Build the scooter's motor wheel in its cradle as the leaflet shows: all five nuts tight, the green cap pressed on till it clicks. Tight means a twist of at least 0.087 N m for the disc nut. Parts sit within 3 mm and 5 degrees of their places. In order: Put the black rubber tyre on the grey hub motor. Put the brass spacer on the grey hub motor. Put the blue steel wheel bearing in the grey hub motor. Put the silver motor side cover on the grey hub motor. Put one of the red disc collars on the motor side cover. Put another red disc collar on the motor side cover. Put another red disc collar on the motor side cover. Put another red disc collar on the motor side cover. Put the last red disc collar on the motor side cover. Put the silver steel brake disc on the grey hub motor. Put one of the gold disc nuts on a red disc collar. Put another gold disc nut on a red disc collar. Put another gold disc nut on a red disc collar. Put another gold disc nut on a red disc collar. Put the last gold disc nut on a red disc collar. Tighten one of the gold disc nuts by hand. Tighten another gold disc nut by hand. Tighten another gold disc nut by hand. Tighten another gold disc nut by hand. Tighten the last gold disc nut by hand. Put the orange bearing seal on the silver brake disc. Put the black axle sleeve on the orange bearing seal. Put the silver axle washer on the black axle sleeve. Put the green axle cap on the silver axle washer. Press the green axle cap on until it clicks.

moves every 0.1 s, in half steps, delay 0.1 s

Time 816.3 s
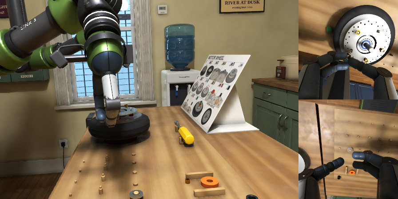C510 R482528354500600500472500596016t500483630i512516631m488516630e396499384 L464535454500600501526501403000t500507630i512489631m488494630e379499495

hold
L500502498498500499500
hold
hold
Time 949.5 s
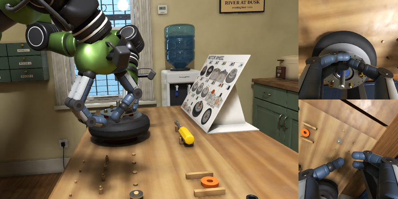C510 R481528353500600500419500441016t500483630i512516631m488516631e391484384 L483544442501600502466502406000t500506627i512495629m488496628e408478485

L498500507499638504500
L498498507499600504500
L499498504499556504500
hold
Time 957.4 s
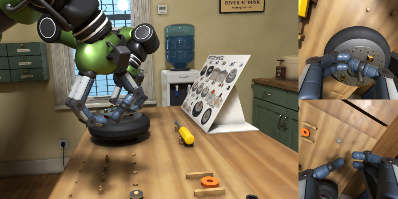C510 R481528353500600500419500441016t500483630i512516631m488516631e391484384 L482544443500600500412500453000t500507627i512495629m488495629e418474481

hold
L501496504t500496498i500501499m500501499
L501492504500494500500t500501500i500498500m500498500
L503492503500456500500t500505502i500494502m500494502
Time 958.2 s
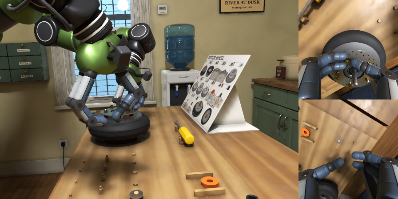C510 R481528354500600500419500441016t500483630i512516631m488516631e391484384 L483543443500600502450502413009t500514629i512487631m488487631e410478485

L500498500498358499500
L500498500498358499500t500499500
L502498500497364497500
L502498500497402497500
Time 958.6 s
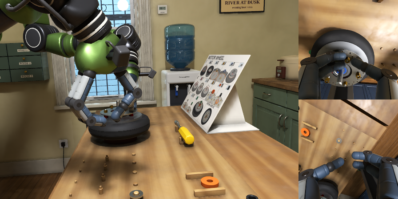C510 R481528354500600500419500441016t500483630i512516631m488516631e391484384 L483543443499600501527502404010t500514630i512487631m488487631e398482489

hold
L500498500500480498500
hold
hold
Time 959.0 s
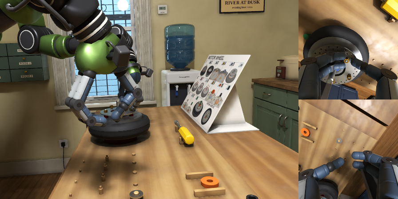C510 R481528354500600500419500441016t500483630i512516631m488516631e391484384 L484543443500600500549500413009t500514630i512487631m488487631e395482489

hold
L496498501500500498500
hold
hold
hold
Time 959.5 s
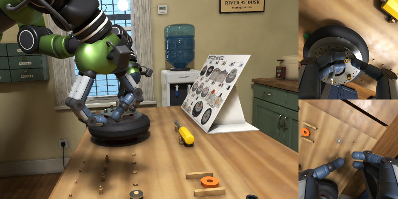C510 R481528354500600500419500441016t500483630i512516631m488516631e391484384 L484543443500600500549500413009t500514630i512487631m488487631e394483489

L499500502t500495500i500505500m500505500
L499502502
L499504502t500495500i500505500m500505500
Lt500500499i500505500
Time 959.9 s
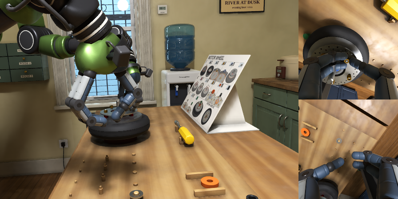C510 R481528354500600500419500441016t500483630i512516631m488516631e391484384 L484543443500600500549500413001t500510630i512491631m488491631e394483489

L496504501t500498498i500501499m500501499
L497506503500506500500t500495497i500502498m500503498
L496504501500544502500t500493496i500503497m500505497
L495504503500588502500t500493496
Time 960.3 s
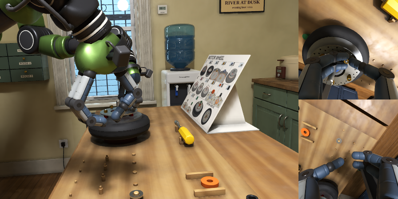C510 R481528353500600500419500441016t500483630i512516631m488516631e391484384 L484544443500600500545500410000t500508628i512493629m488493630e395482489

L495502503500622502500i500504498
L495502503500638500500t500494497
L495500505498642500500
L495500505498644500500
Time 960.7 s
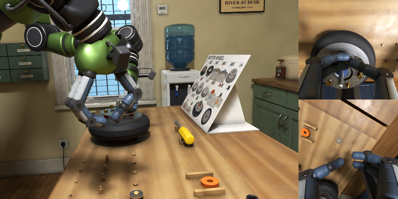C510 R481528353500600500419500441016t500483630i512516631m488516631e391484383 L483544443501600502476502403000t500507627i512495629m488495629e405480487

L496500507499644502500
L498500507499638504500
L498500507499600504500
L499498504499556504500
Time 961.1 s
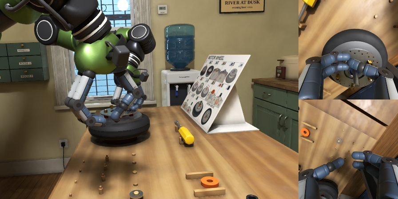C510 R481528353500600500419500441016t500483630i512516631m488516631e391484384 L482544443501600501416501445000t500507627i512495629m488495629e416475482

hold
hold
hold
L501500504500502500500
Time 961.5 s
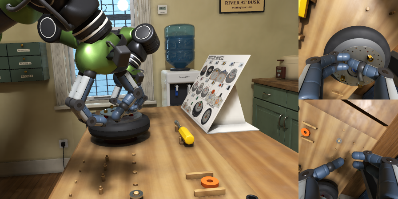C510 R481528354500600500419500441016t500483630i512516631m488516631e391484384 L482544443500600500412500453000t500507627i512495629m488495629e418474481

hold
hold
hold
L501496504t500496498i500501499m500501499
L501492504500492500500t500501500i500498500m500498500
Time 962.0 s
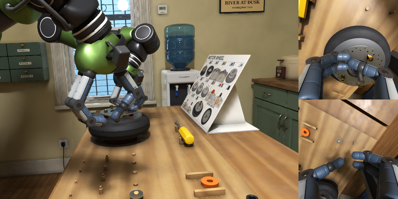C510 R481528353500600500419500441016t500483630i512516631m488516631e391484384 L482544443500600500411500454000t500507627i512495629m488495629e418474481

L502492501500456498500t500505502i500494502m500494502
L502494501500412498500t500506502i500494502m500493502
L502494500500378498500t500506502i500494502m500493502
L500496500500362500500i500497501m500495501
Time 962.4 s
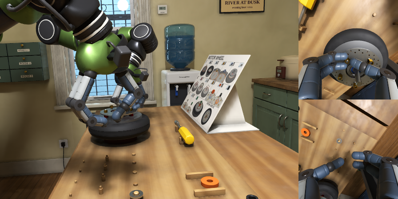C510 R481528354500600500419500441016t500483630i512516631m488516631e391484384 L483543443500600501434501425007t500513629i512488631m488489631e413476484

L500498500498358500500i500499500m500498500
L500498500498358499500t500500499
L500498500498358499500t500499500m500501500
L500498500499364496500t500499500
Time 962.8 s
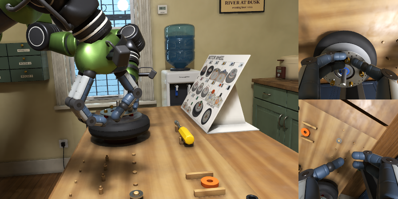C510 R481528354500600500419500441016t500483630i512516631m488516631e391484384 L483543443499600501508501400010t500514629i512488631m488487631e401481488

L500498500497402497500
hold
L500498500499480496500
hold
